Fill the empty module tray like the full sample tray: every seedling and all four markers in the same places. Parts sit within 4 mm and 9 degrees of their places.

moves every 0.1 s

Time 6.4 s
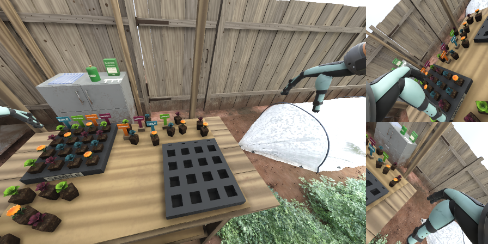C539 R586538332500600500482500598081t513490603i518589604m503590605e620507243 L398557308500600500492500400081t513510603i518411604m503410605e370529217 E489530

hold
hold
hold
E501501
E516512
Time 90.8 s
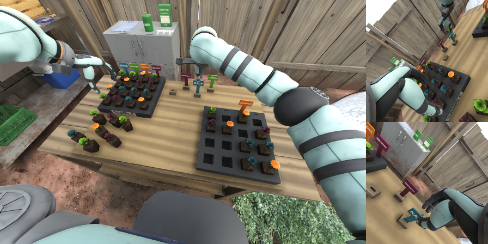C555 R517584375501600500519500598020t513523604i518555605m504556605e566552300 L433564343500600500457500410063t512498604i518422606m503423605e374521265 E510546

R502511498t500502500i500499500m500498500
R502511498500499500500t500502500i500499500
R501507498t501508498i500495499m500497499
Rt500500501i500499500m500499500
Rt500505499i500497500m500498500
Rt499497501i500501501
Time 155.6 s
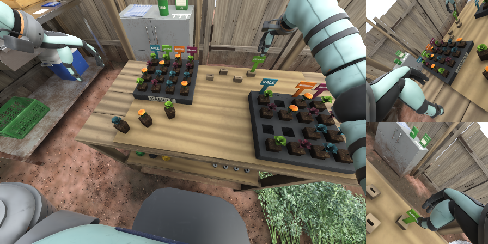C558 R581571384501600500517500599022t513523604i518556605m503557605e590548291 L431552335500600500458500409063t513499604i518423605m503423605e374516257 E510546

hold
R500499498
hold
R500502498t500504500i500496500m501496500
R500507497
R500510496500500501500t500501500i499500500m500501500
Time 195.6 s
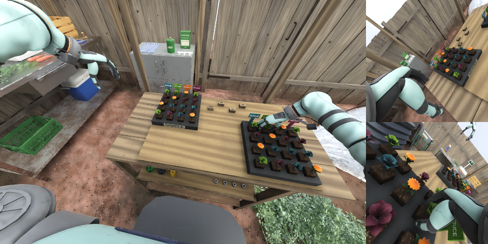C550 R602623345500600500402500518029t513518604i518559605m503560605e617568272 L434557352500600500457500410063t513499604i518423605m503423605e375528277 E510546

hold
R499499498t500505500i500497500m500498500
Rt500499500i500499500m500499500
R500499499i500501500m500501500
R500498499t500499500i500502500m500502500
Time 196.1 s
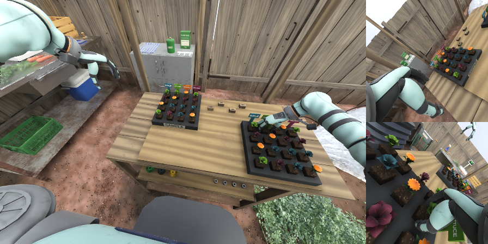C550 R602623345500600500402500518032t513516604i518560605m503560605e617568272 L434557352500600500457500410063t513499604i518423605m503423605e375528277 E510546

R500496499t500499500i500503500m500503500
R500493499t500498500i500503500m500503500
R500482499500501500500t500492500i500509500m500509500
R500470498500502500500t500487500i500514500m500514500
R501463493500508500500t500488500i500513500m500513500e515480486
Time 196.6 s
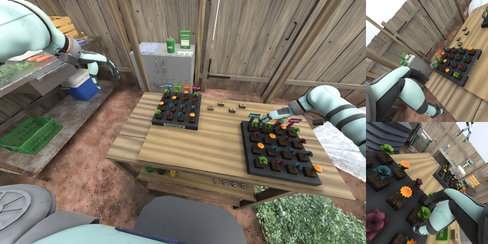C550 R602614344500600500402500521054t513506604i518573606m503572605e619565271 L434557352500600500457500410063t513499604i518423605m503423605e375528277 E510546

R502462488500515500500e521477476
R502466484500518501500
R502471482500518501500
R502474482500518501500
R502476482500519501500
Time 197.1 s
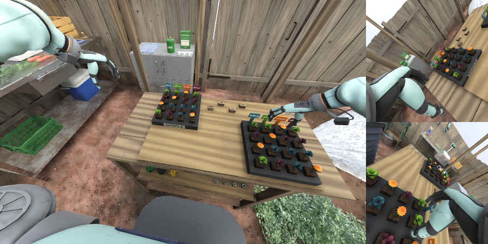C550 R603597336500600500415500553064t513501604i518578605m503578605e630553255 L434557352500600500457500410063t513499604i518423605m503423605e375528277 E510546

R503478482500518500500
R503477481500518500500
R503476478500518501500
R503476476500517501500
R503478477500514500500
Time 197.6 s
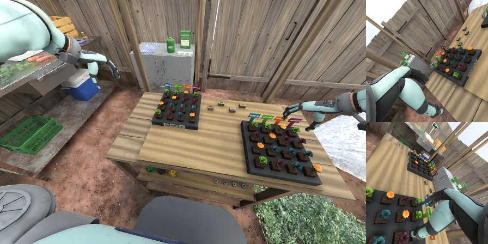C550 R605585325500600501438500578064t513501604i518578605m503578605e634539238 L434557352500600500457500410063t513499604i518423605m503423605e375528278 E510546

R502482480499510500500
R501489489499505501500
hold
R501498500500500500500
hold
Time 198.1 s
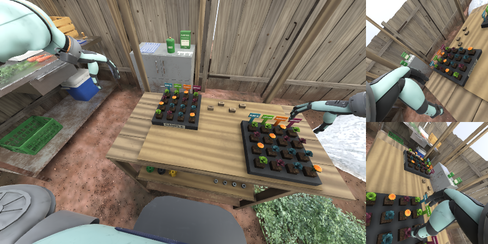C550 R606581321500600500444500583064t513501604i518578605m503578605e634534232 L434557352500600500457500410063t513499604i518423605m503423605e375528278 E510546

hold
R499499498
R499499498
hold
hold
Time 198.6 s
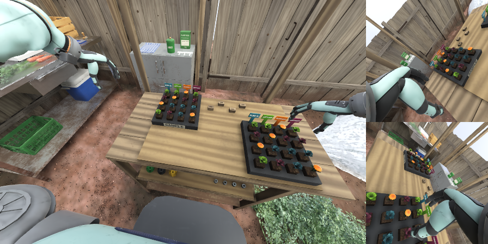C550 R606582321500600500443500582064t513501604i518578605m503578605e634534232 L434557352500600500457500410063t513499604i518423605m503423605e375528278 E510546

hold
hold
hold
hold
hold
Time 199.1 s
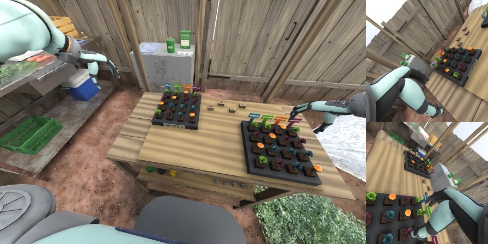C550 R606582321500600500443500582064t513501604i518578605m503578605e634534232 L434557352500600500457500410063t513499604i518423605m503423605e375528278 E510546

done
